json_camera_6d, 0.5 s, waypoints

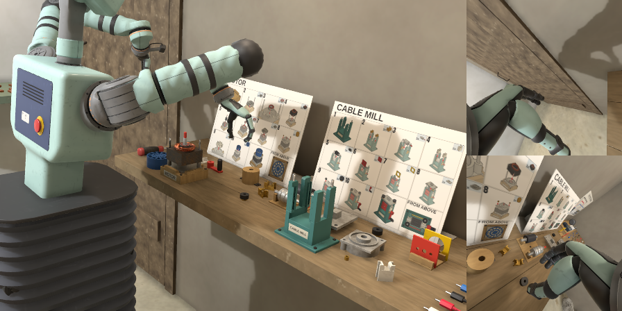R 18 -58 1552, -6 95 31, 88 20 -42, 41, tips 13 13 105, 18 66 105, 3 66 105. L -324 -283 1905, -6 95 31, 12 32 -94, 81, tips 13 10 103, 18 -89 104, 3 -90 105. Base. Camera 612, 6 -95 -32
{"right": {"position": [0.018, -0.058, 1.552], "rotation": [0.462, -0.243, 0.853, 0.885, 0.195, -0.423], "gripper": 0.041, "thumb": [0.013, 0.013, 0.105], "index": [0.018, 0.066, 0.105], "middle": [0.003, 0.066, 0.105]}, "left": {"position": [-0.324, -0.283, 1.905], "rotation": [0.992, 0.017, 0.127, 0.116, 0.316, -0.942], "gripper": 0.081, "thumb": [0.013, 0.010, 0.103], "index": [0.018, -0.089, 0.104], "middle": [0.003, -0.090, 0.105]}, "base": [0.000, 0.000, 0.000]}

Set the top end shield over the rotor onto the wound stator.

{"right": {"position": [0.169, 0.016, 1.438], "rotation": [0.752, -0.160, 0.639, 0.656, 0.271, -0.704], "gripper": 0.041, "thumb": [0.013, 0.014, 0.105], "index": [0.018, 0.066, 0.105], "middle": [0.003, 0.066, 0.105]}, "left": {"position": [-0.324, -0.283, 1.905], "rotation": [0.992, 0.017, 0.128, 0.116, 0.317, -0.941], "gripper": 0.081, "thumb": [0.013, 0.010, 0.103], "index": [0.018, -0.089, 0.104], "middle": [0.003, -0.090, 0.105]}, "base": [0.000, 0.000, 0.000]}
